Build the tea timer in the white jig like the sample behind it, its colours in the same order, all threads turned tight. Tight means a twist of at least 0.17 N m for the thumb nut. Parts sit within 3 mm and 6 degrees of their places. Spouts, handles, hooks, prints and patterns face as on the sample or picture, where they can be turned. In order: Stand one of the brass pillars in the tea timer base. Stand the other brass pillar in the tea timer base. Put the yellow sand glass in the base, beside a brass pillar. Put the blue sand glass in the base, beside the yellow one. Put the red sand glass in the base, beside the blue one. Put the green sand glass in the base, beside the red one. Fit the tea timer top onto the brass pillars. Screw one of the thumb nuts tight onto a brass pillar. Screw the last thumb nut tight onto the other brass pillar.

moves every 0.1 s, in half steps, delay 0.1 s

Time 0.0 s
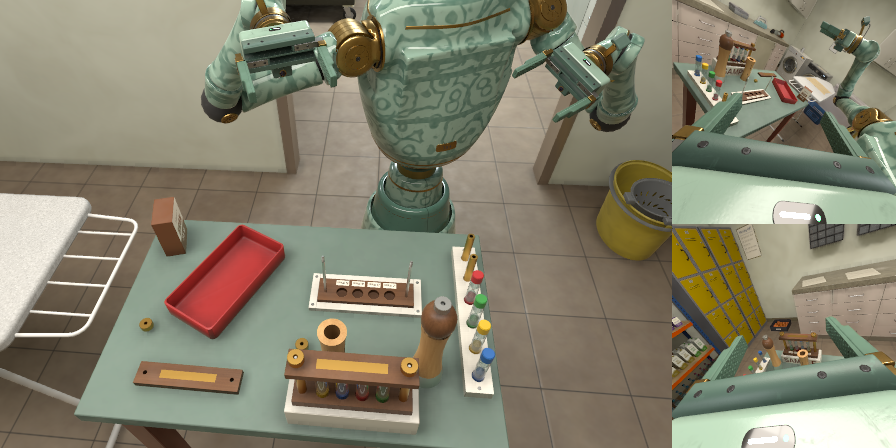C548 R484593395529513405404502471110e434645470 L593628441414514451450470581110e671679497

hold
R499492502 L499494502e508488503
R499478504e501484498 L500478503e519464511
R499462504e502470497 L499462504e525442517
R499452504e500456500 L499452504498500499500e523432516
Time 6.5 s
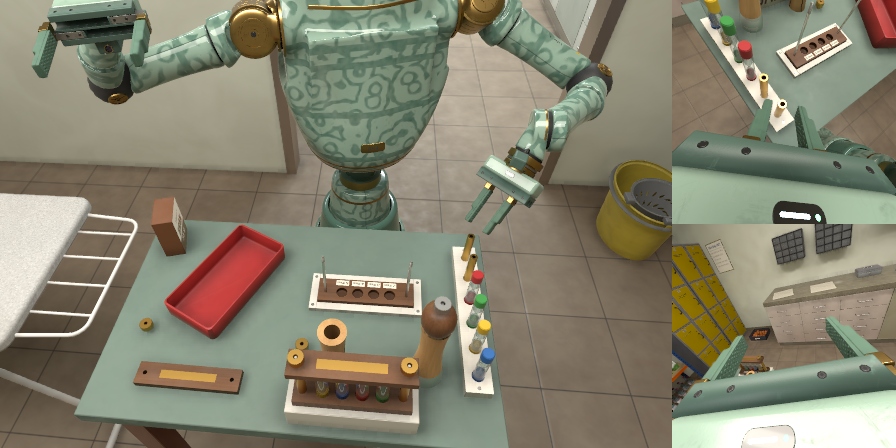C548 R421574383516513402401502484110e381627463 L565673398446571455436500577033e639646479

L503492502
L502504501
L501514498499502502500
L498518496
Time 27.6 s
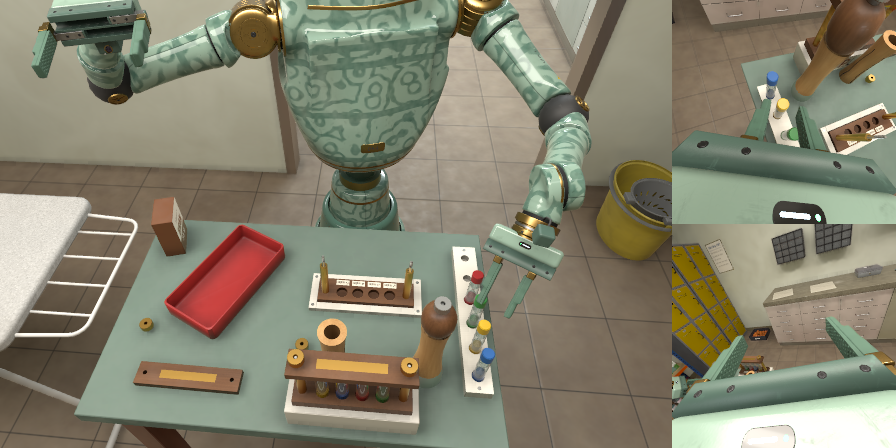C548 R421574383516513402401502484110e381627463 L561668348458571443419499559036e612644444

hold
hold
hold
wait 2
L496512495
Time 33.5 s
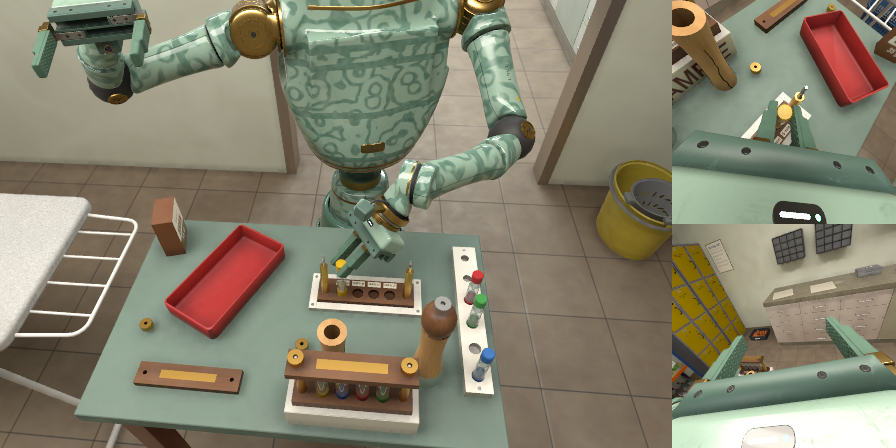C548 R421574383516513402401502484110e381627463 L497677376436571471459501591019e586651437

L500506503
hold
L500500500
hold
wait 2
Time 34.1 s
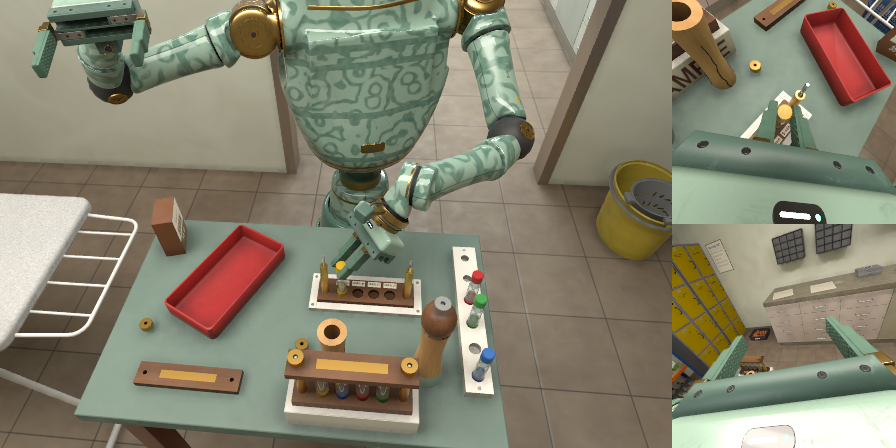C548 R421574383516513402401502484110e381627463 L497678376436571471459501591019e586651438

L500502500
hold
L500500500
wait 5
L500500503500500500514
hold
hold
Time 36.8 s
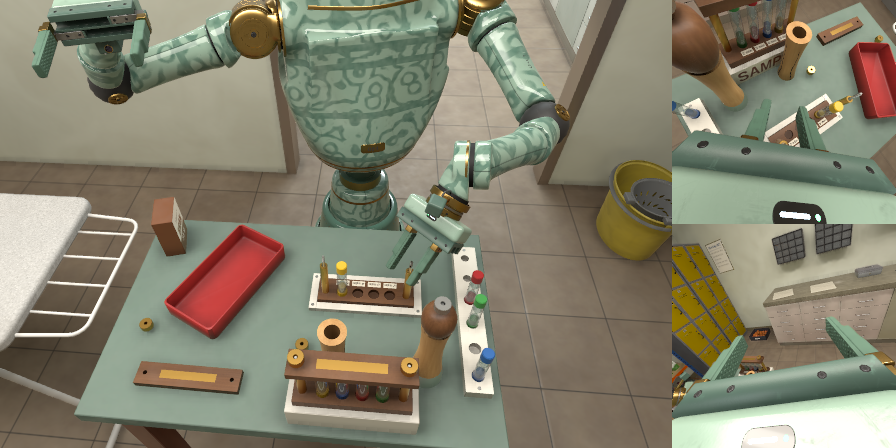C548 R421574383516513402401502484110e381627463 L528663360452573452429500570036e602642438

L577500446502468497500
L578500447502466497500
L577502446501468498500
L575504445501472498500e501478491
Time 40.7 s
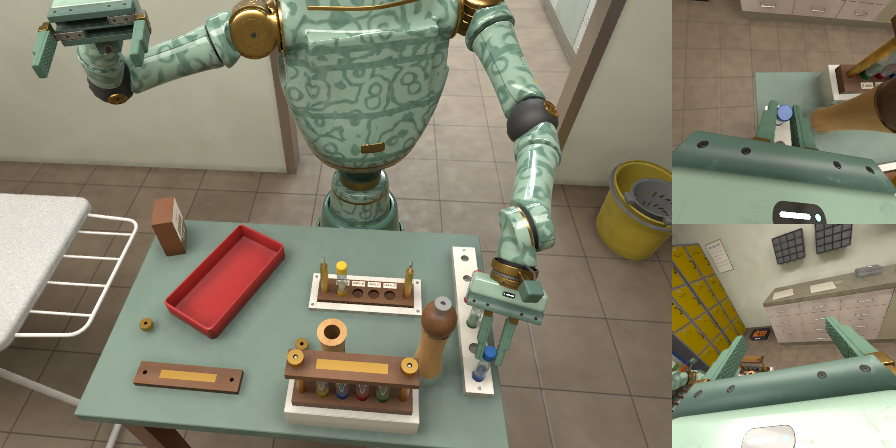C548 R421574383516513402401502484110e381627463 L557676330476576439406499535019e592637432

L491472513500504500500
L485476528500510500500
L473478545500518500500
L460478557500524500500
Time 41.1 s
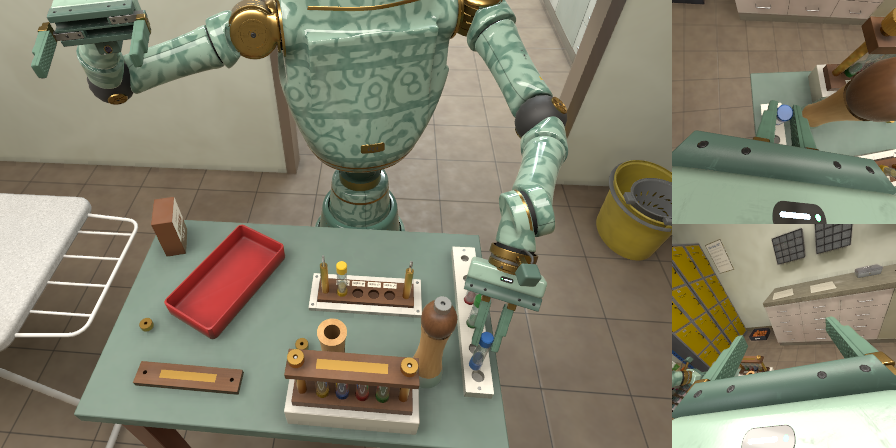C548 R421574382516513402401502484110e381627463 L553669335472575441409500542019e598636434

L450478560500530500500
L447480558500532500500
L448484554500534500500
L448486549502534501500
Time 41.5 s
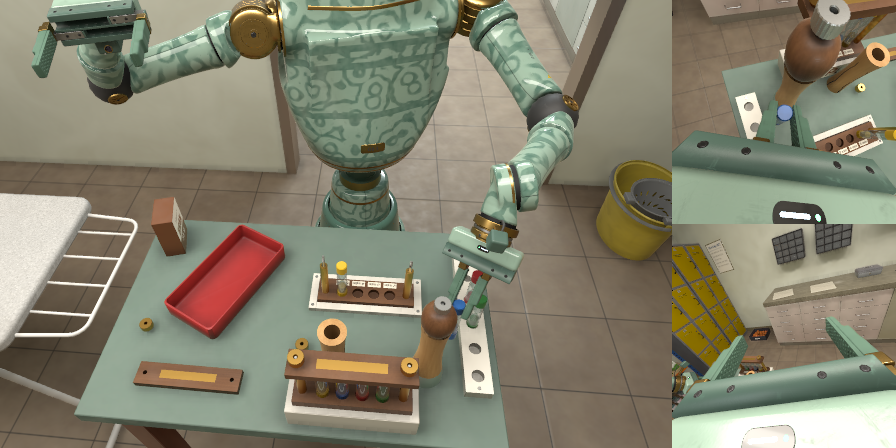C548 R421574383516513402401502484110e381627463 L542665348460575448421501562019e603637436

L448486546502534501500
L446488545500534500500
L446490543500534500500e488504496
L444490541500534500500
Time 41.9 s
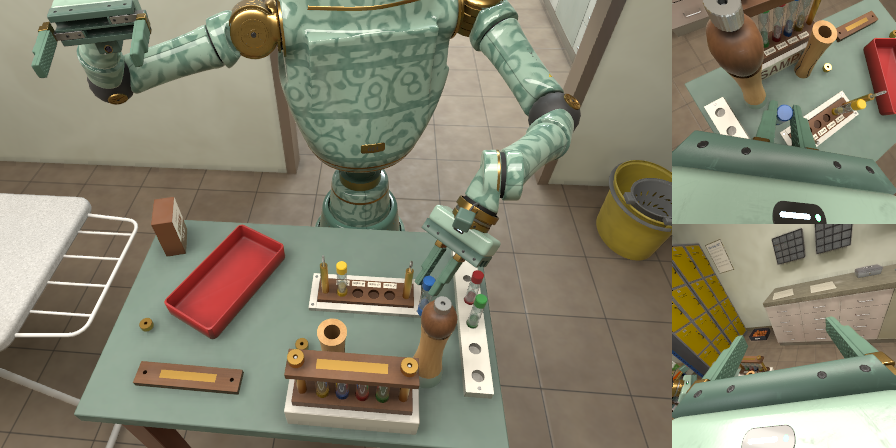C548 R421574383516513402401502484110e381627463 L531663358448576460440500580019e602637436

L442494540500534500500
L441496539500534500500
L439500538500532500500
L436506538500532500500
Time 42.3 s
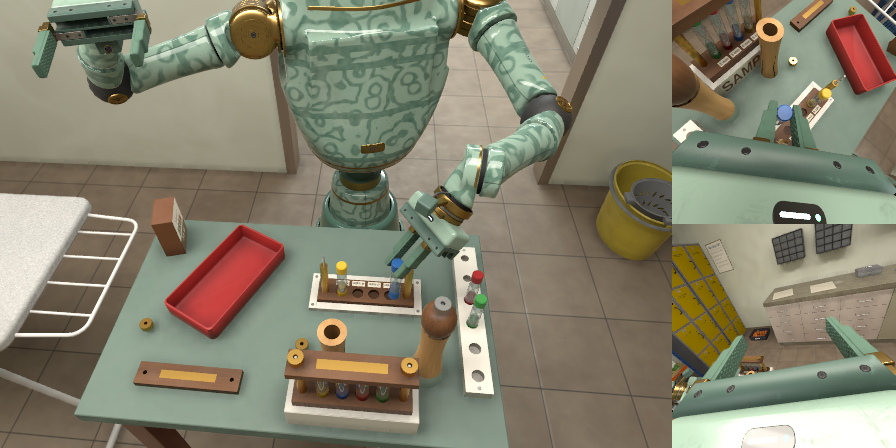C548 R421574383516513402401502484110e381627463 L517662366440576475462501592019e597636433

L438518540500530500500
L444528539502526501500
L459536530502520501500
L476538520499514502500
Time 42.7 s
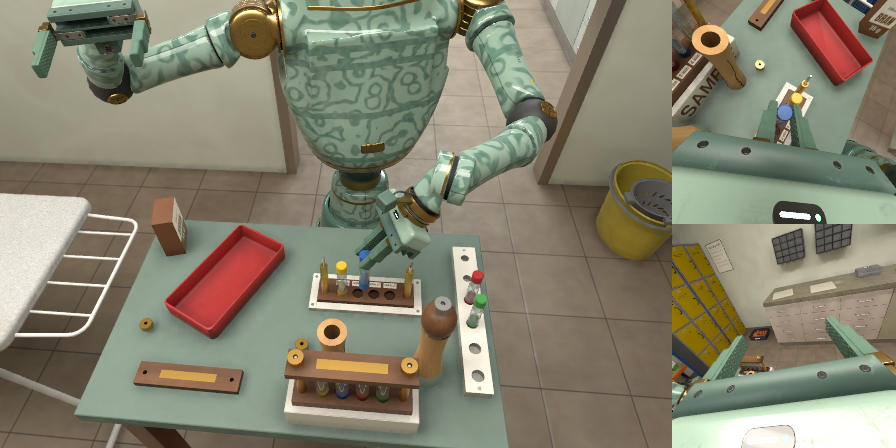C548 R420574383516513402401502484110e381627463 L506668374436576488481500598019e591639432

L490534510
L499526504500502500500
L500514503
hold
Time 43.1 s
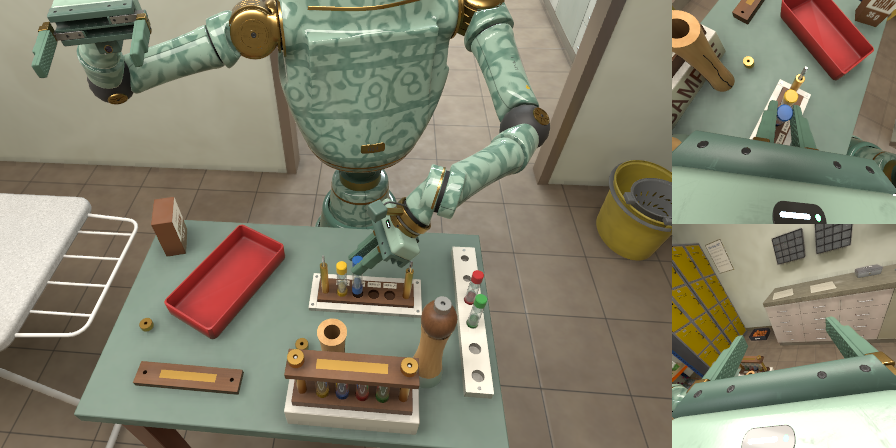C548 R421574383516513402401502484110e381627463 L504674376435575490484500599019e590642433

hold
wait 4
L502500501
L503504500
L503506500
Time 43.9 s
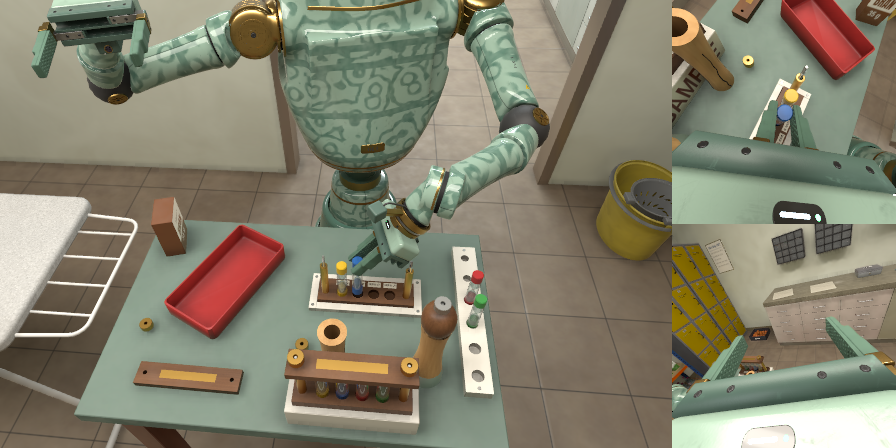C548 R421574383516513402401502484110e381627463 L504674375435575489484500599019e590642433

L502506501
L500506503
L499508502
L500508500
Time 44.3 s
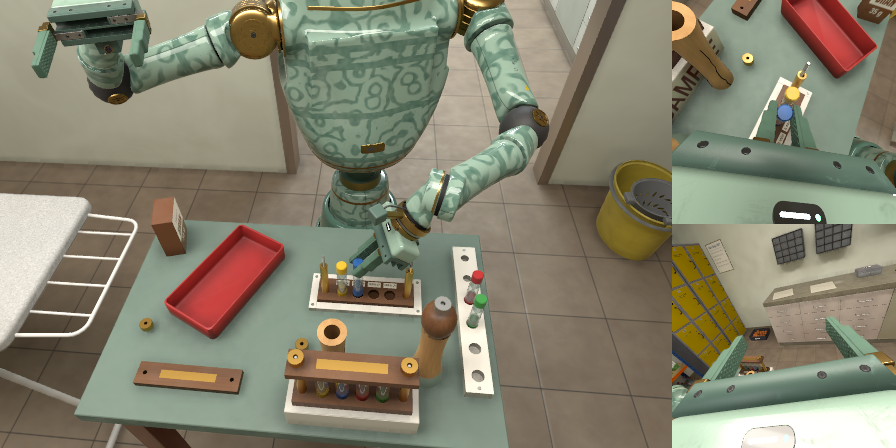C548 R421574383516513402401502484110e381627463 L504676376435575489484500599019e590642434

L500508500
L502508501
L500508503
L499506502
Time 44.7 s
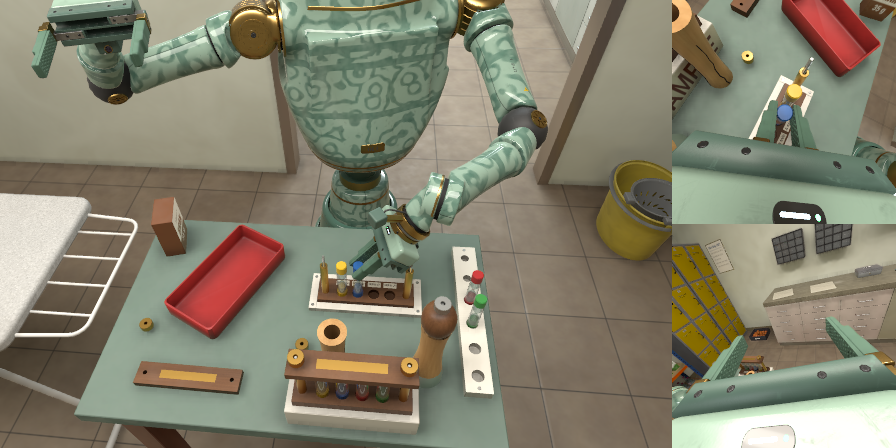C548 R421574383516513402401502484110e381627463 L505678375435575489484500599019e589643434

hold
L500500500
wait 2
L500500500500500500514
hold
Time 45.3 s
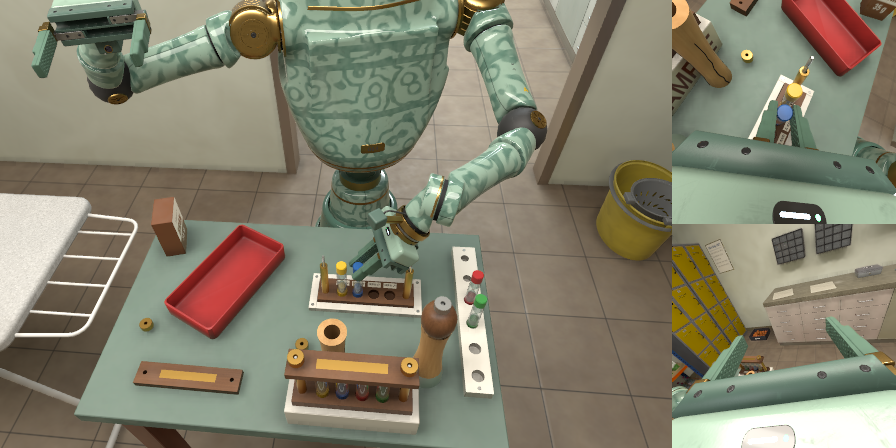C548 R421574383516513402401502484110e381627463 L504678376435575490484500599019e589643434

hold
hold
hold
hold
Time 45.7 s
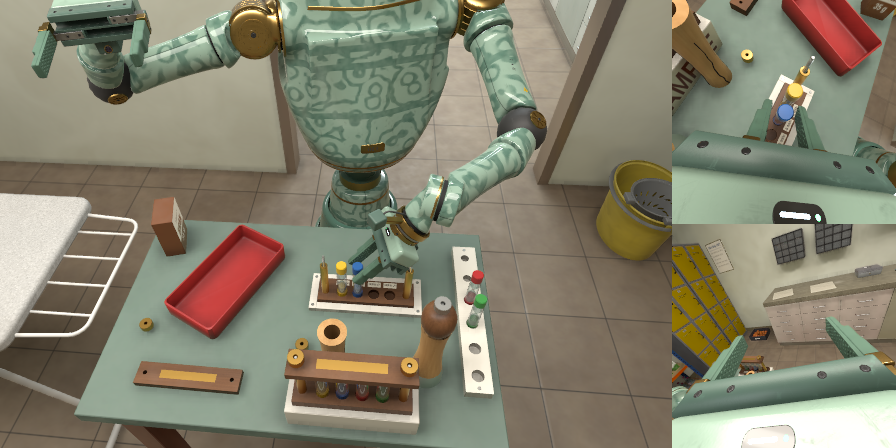C548 R421574383516513402401502484110e381627463 L504678375435575490484500599033e589643434

L510480502
L524460504500498500503
L541448504499494502500
L558446504499488502500e552492512
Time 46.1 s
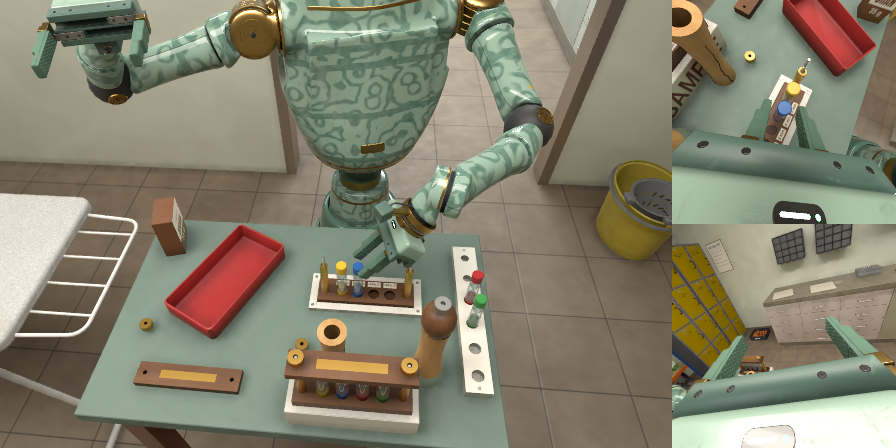C548 R420574382516513402401502484110e381627463 L508673376435575489483500599036e592642434

L575454501499482502500
L584466498500478503500
L588478496499474504500
L589488494499474504500
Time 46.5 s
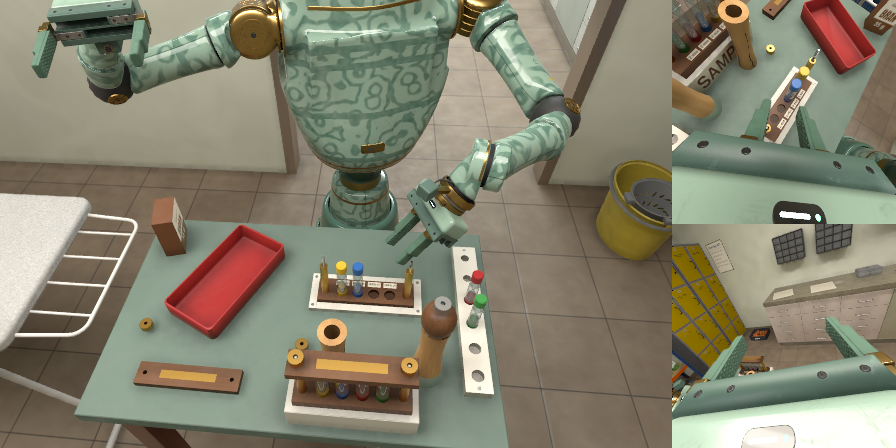C548 R421574383516513402401502484110e381627463 L527663376437574476465501594036e610641441

L589496494500474503500
L591500493500474503500
L592508494498474503500
L591510496498476503500
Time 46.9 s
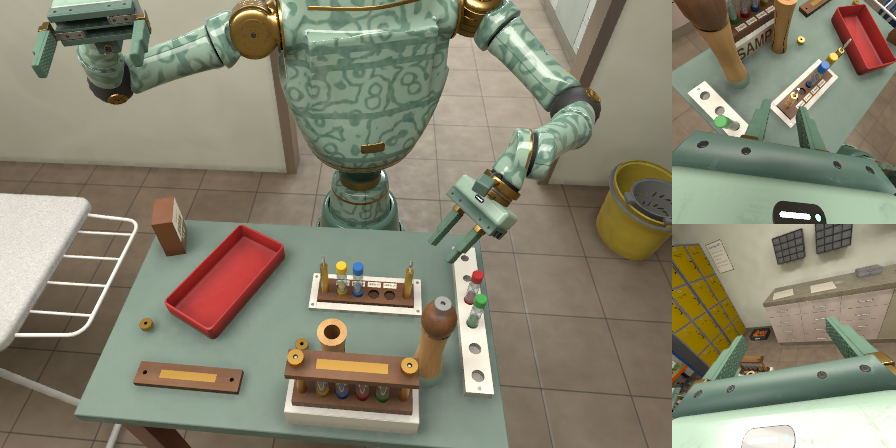C548 R421574383516513402401502484110e381627463 L545663374440572465449500586036e619641447

L583510497499480502500
L569512499499484502500
L549510500500490500500
L530510499500496500500
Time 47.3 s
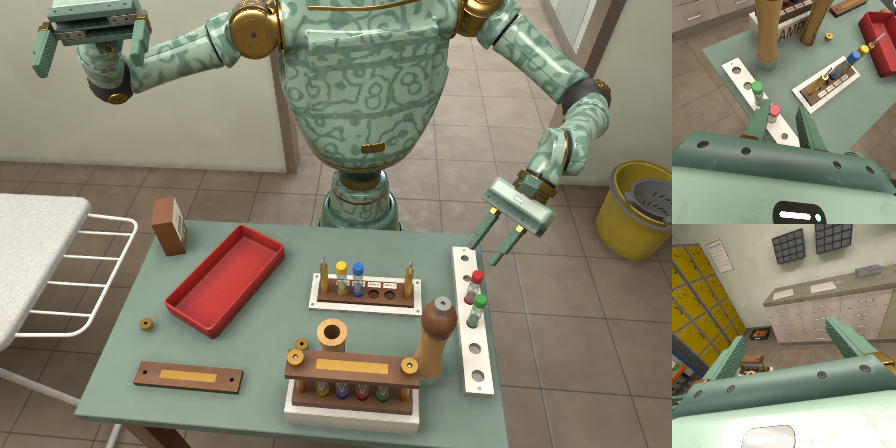C548 R421574383516513402401502484110e381627463 L562666374445571456438500578036e629643457

L511514495500498500500
L499516494
L495510497
hold
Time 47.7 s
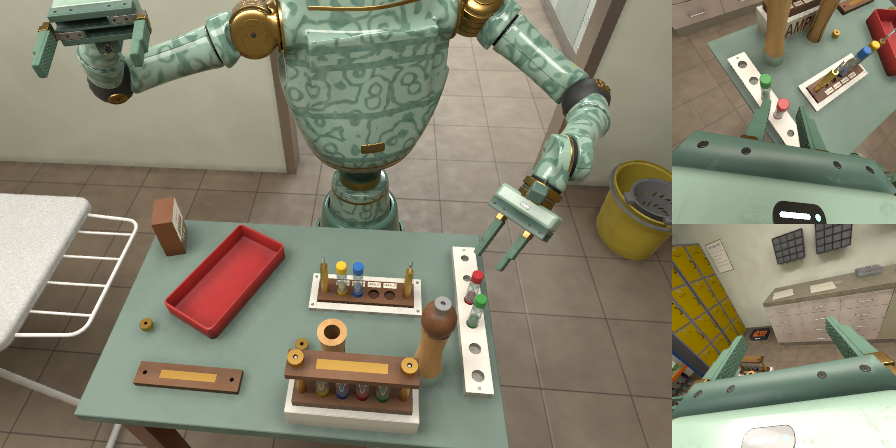C548 R421574383516513402401502484110e381627463 L564669373445571455437500577036e629644459

hold
hold
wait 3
L493512495
L487526491
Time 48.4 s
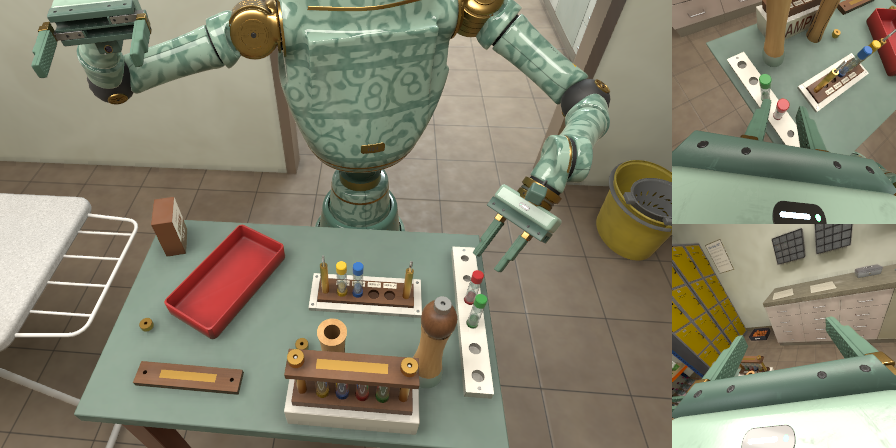C548 R421574383516513402401502484110e381627463 L563670372445571455437500577036e629644458

L485532490
L485532490
L487528491
L489522492
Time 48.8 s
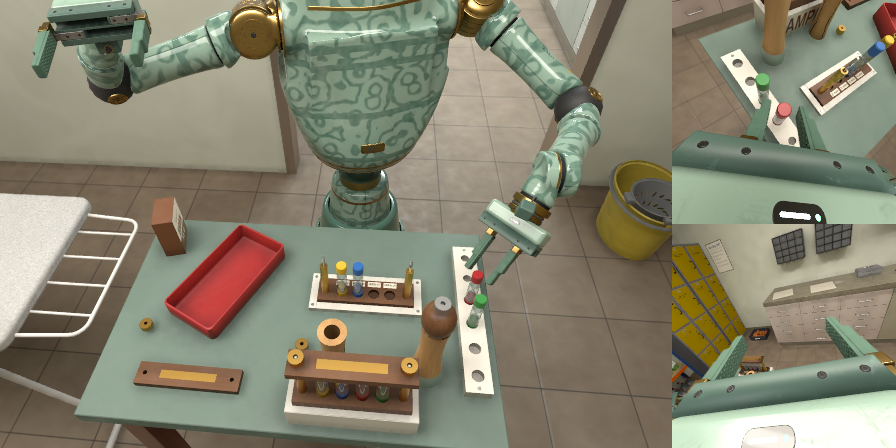C548 R421574383516513402401502484110e381627463 L560677370445571456437500578036e625648457

L493512495
hold
L502500501
hold
L500498500500500500480
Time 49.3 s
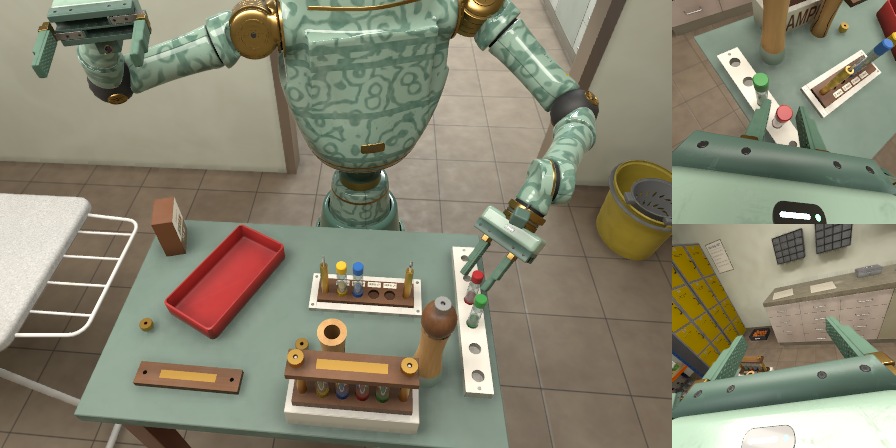C548 R421574383516513402401502484110e381627463 L559678369445571455437500577036e624648456

L500498500
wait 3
L502500501500500500496
hold
hold
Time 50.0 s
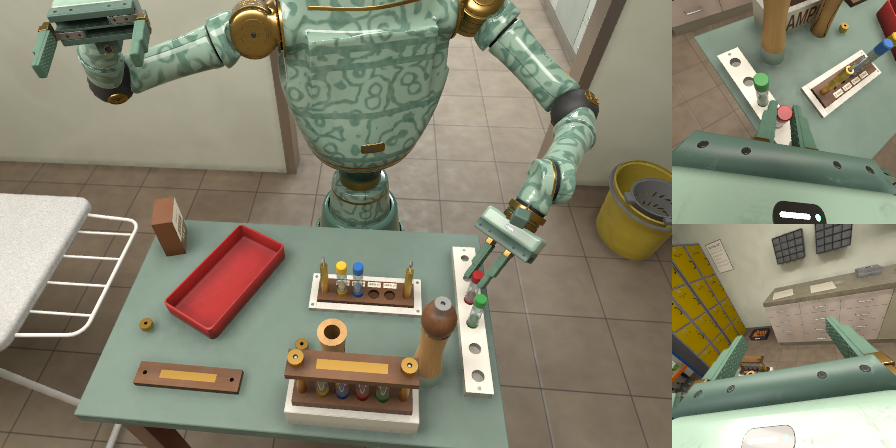C548 R421574383516513402401502484110e381627463 L559678369445571455437500577019e624648456

L500476500
L497452500e500486490
L485440497
L466442493
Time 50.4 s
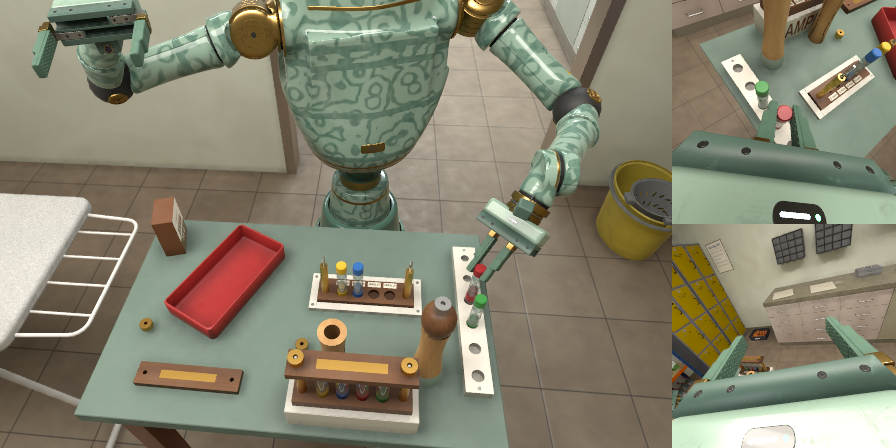C548 R421574383516513402401502484110e381627463 L558670369445571455437500577019e624646454

L442442486500502500500
L422446482500506500500
L414458484500516500500
L413472488499524502500
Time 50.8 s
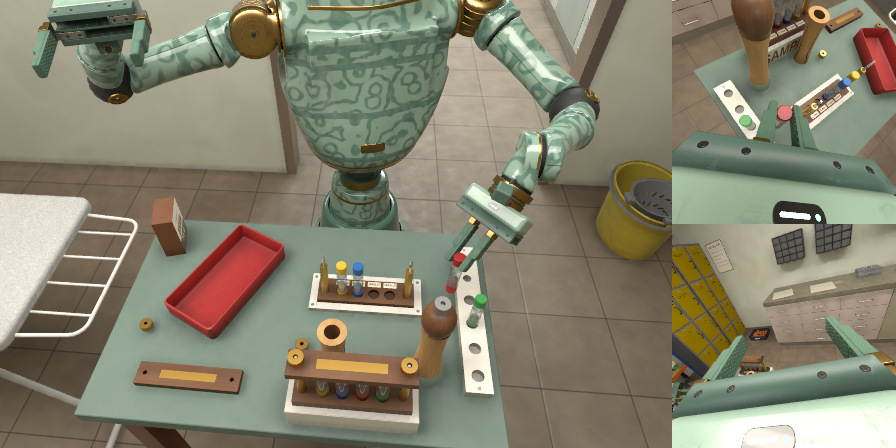C548 R421574383516513402401502485110e381627463 L542659365443571459442500581019e615640444

L413486495499528502500
L417498503500532500500
L423512512498532499500
L429524521497532500500
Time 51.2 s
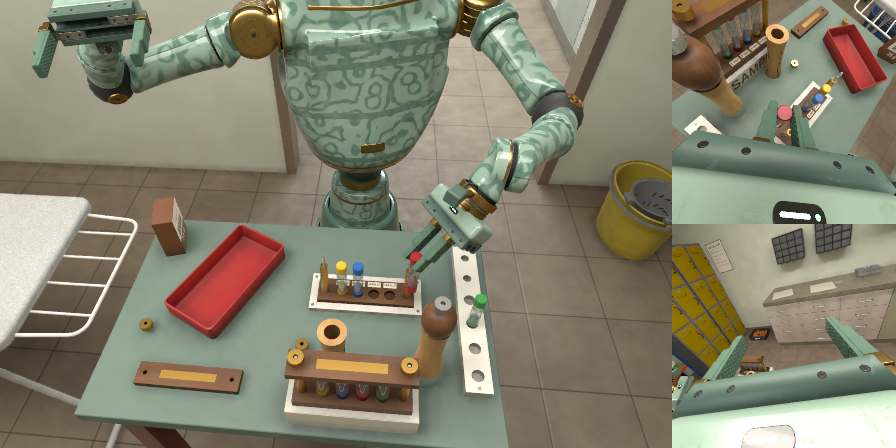C548 R421574382516513402401502485110e381627463 L524659365435571473462500593019e603637436

L438536532499530502500
L450544540500526500500
L469544537500520500500
L485540528500514500500
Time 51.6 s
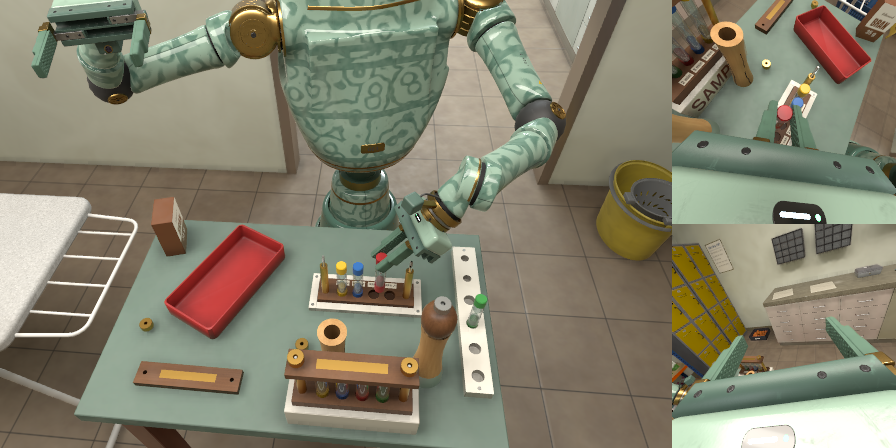C548 R421574383516513402401502484110e381627463 L513668373431571486481500598019e597641435

L494534515
L498528506
L500514500
hold
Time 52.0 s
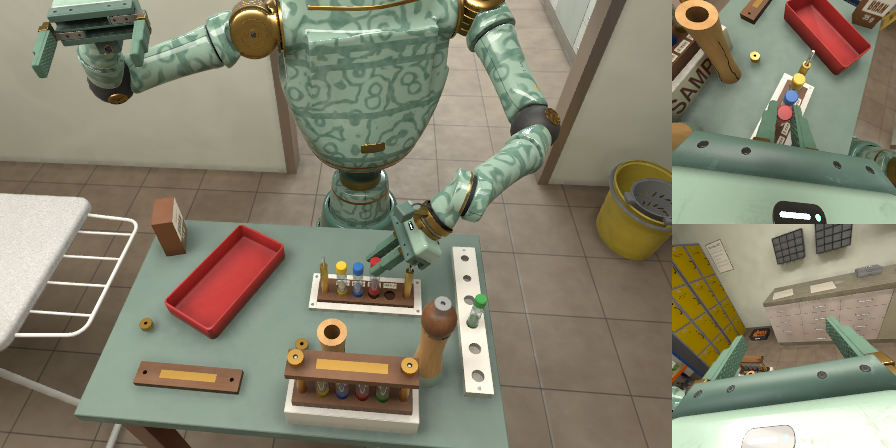C548 R421574383516513402401502484110e381627463 L512673375430571488484500599019e597644436

hold
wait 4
L500500503
L499502502
L499504502
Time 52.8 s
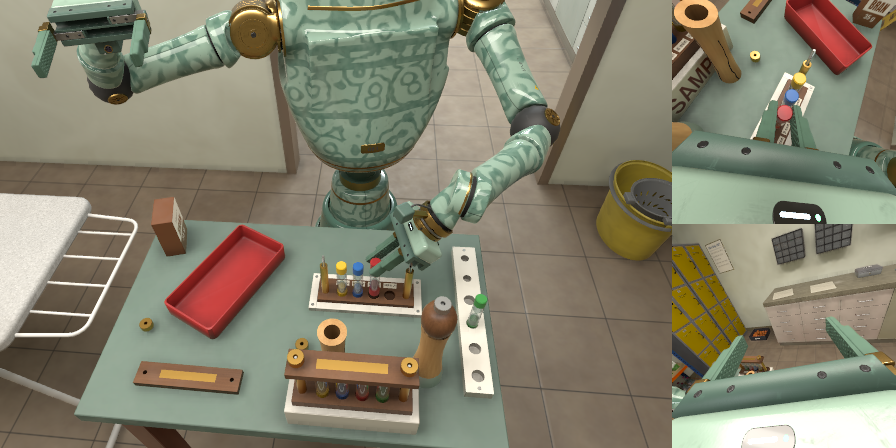C548 R421574383516513402401502484110e381627463 L512674375430571488484500599019e596644436

L500506500
L500508500
L500508500
L502508501
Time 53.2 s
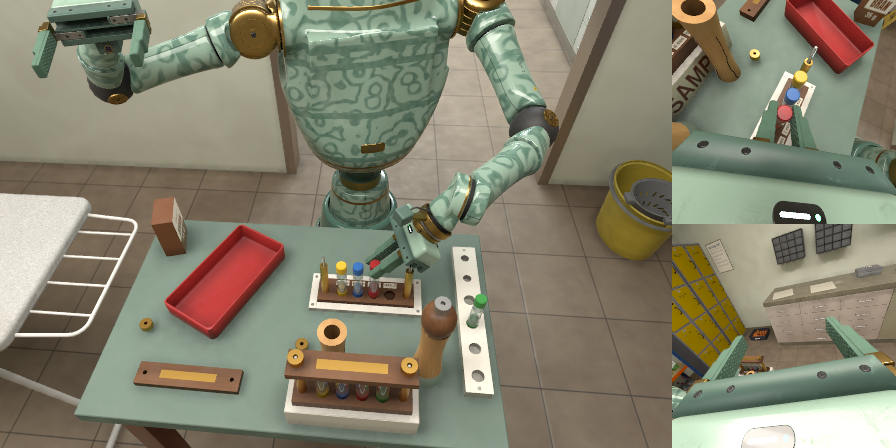C548 R421574383516513402401502484110e381627463 L512676375430571488484500599019e596645437

L502508501
L500506500
L499506502
L499506502
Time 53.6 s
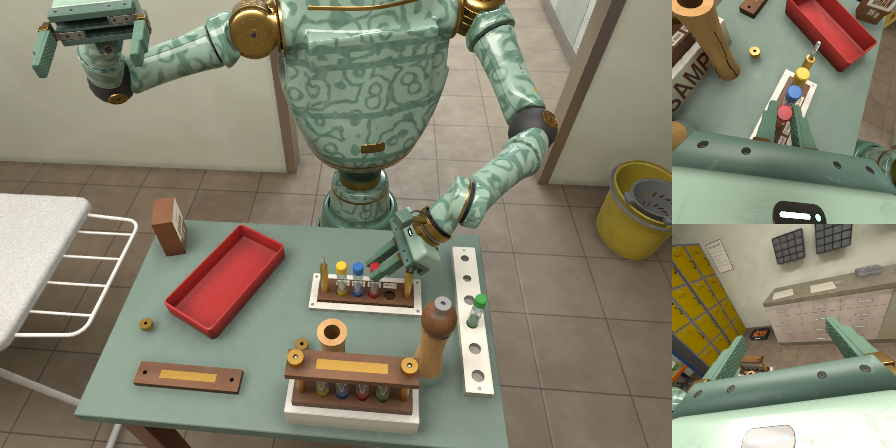C548 R421574383516513402401502484110e381627463 L512677375430571488484500599019e596646437

hold
hold
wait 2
L502500501500500500514
hold
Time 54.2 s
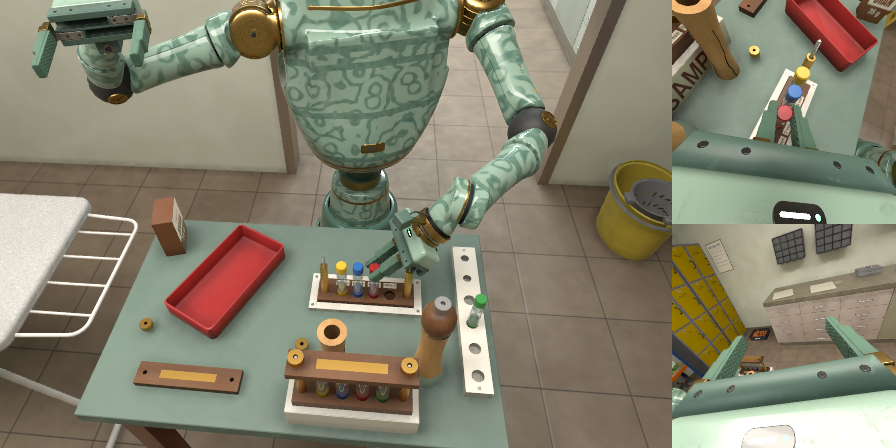C548 R421574383516513402401502484110e381627463 L512678375430571488484500599019e596646437

hold
hold
hold
hold
L510480502e508500503
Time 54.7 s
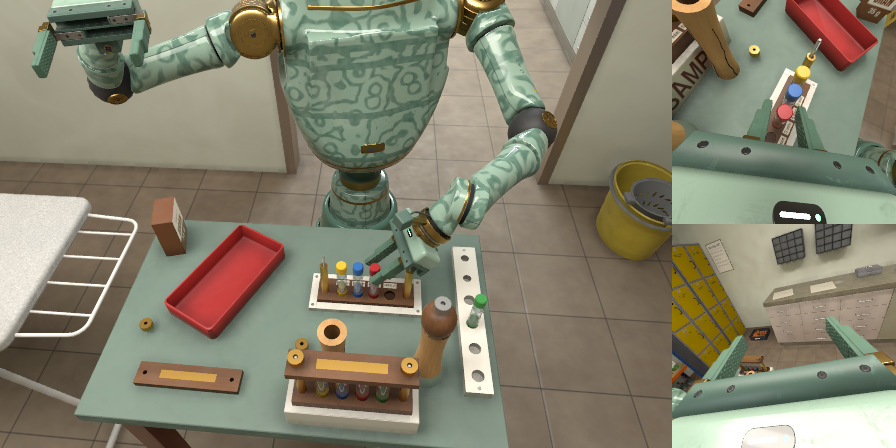C548 R421574383516513402401502484110e381627463 L512678375430571488484500599033e596646437

L524460504500500500503
L543448498500496500500
L559444490500492500500
L576452482502490501500
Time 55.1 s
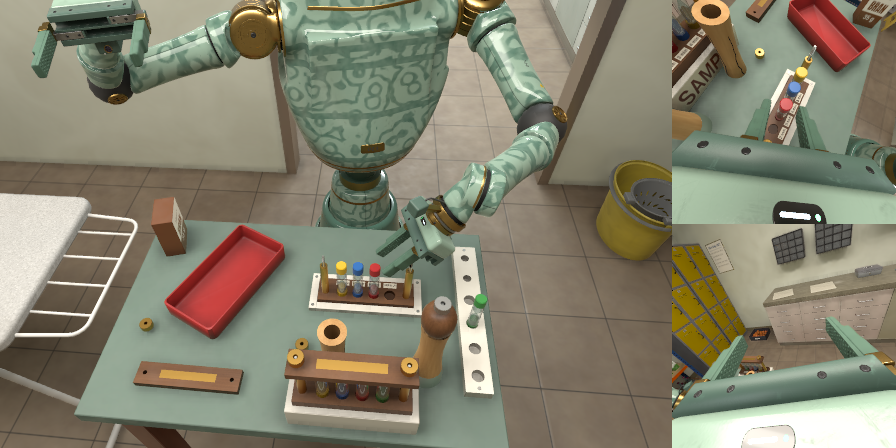C548 R421574383516513402401502484110e381627463 L521667374431571486481500598036e603642438

L589466477502486501500
L597482473500484500500
L598492471500484500500
L597500470500484500500
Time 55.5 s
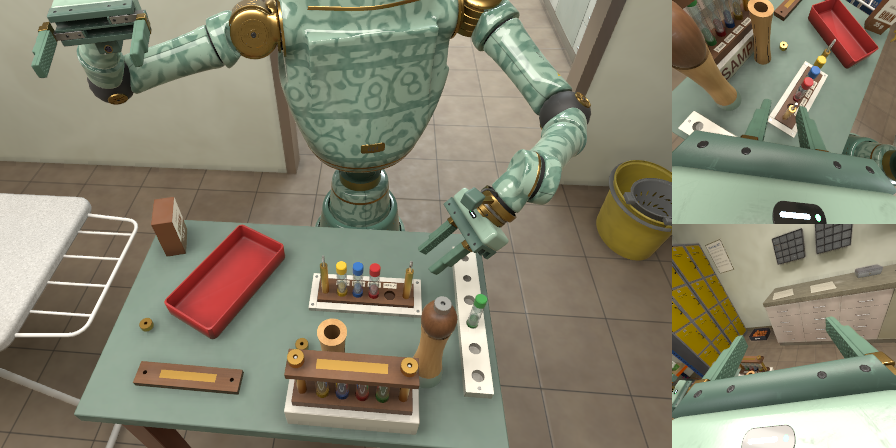C548 R421574383516513402401502484110e381627463 L542663368432571479470500595036e613639442

L595504469500484500500
L584510471500488500500
L570512473500490500500
L549512478
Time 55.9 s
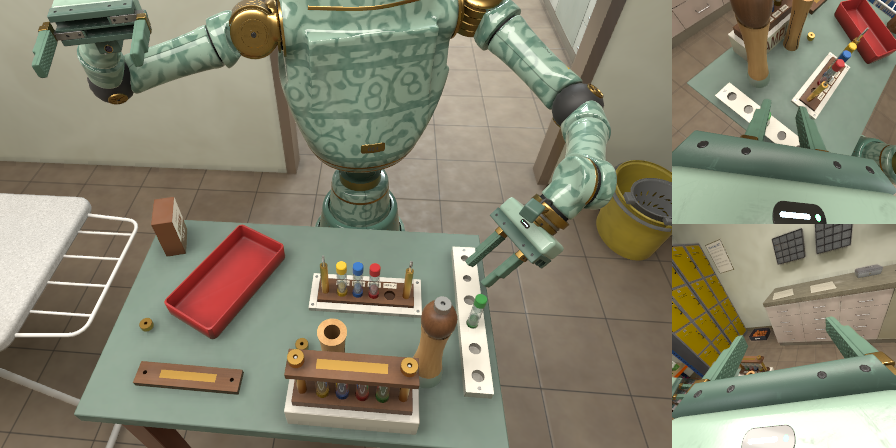C548 R421574383516513402401502484110e381627463 L560665362435570472460500592036e619637445

L529512486500496500500
L509516491
L496516495
L494510498
